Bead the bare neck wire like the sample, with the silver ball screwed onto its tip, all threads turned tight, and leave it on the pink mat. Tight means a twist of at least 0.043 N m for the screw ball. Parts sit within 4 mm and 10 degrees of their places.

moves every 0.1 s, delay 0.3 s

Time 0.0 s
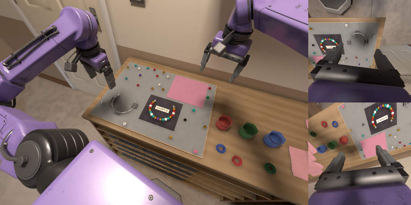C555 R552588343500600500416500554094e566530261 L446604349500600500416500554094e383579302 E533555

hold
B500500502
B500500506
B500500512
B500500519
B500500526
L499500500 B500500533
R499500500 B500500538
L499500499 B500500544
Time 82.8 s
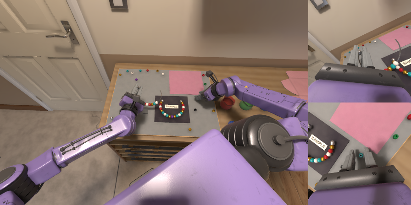C558 R559666365466587537573500568030e618584279 L478634356518514597581554477014e403610252 E468558

R500510500
hold
hold
hold
R500500500500500500470
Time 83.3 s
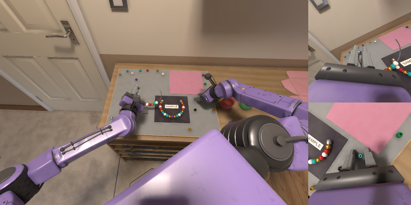C558 R559672365466587537573500568030e617585282 L478634356518514597581554477014e403610252 E468558

hold
hold
hold
R499498500
R499490500
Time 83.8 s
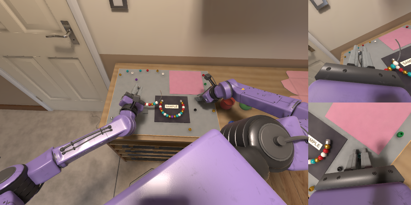C558 R559672365466587537573500568014e617585282 L478634356518514597581554477014e403610252 E468558

R497479499
R489465498498500498500
R477454496496501495500
R464450495494501492500
R455451494493501490500
R451453493492501489500
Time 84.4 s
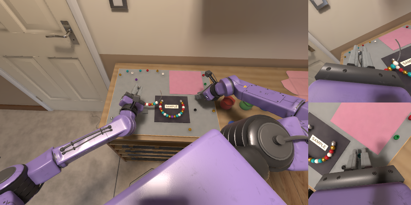C558 R556662365468588535573499568014e617583281 L478634356518514597581554477014e403610252 E468558

R449455492491502488500
R447458492491502488500
R443462491491502488500
R440469491491502488500
R437476491491501488500
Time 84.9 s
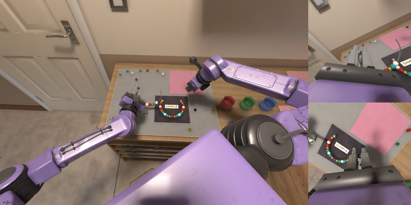C558 R537643362483595526575496566014e613578299 L478634356518514597581554477014e403610252 E468558

R435484490491501488500
R436490490492501489500
R445495491494501490500
R458498493496501493500
R475499496
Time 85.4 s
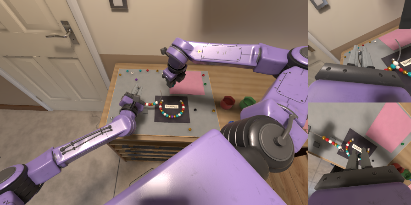C558 R512633358500599513575491566014e592568328 L478634356518514597581554477014e403610252 E468558

hold
R497500499499500500500
hold
hold
hold
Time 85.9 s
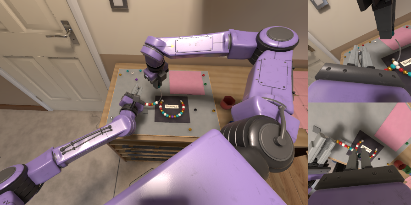C558 R501633357507599510575489565014e578565336 L478634356518514597581554477014e403610252 E468558

R502504497
R505509494500500501500
R507512493
R506513494500500502500
R505510496501501503500
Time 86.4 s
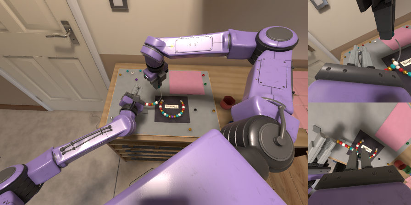C558 R501634356507599509575489565014e579565336 L478634356518514597581554477014e403610252 E468558

R504509497501502504500
R503507497500502505500
R502506497500502505500
R501503498500501504500
hold
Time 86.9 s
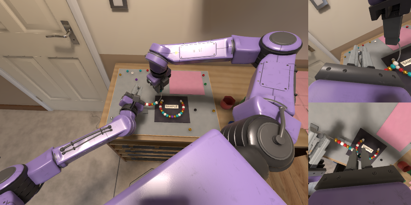C558 R503638354503600510576492564014e583568334 L478634356518514597581554477014e403610252 E468558

hold
hold
R500500500500500500516
hold
hold
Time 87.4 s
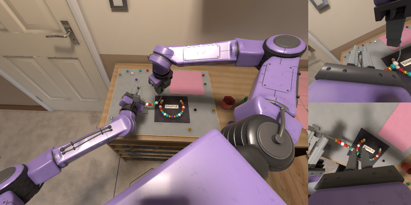C558 R503639354499600510577495563014e585569333 L478634356518514597581554477014e403610252 E468558

hold
R500499500
R496492502
R493485508
R491487524502499503500
R492496542505499505500
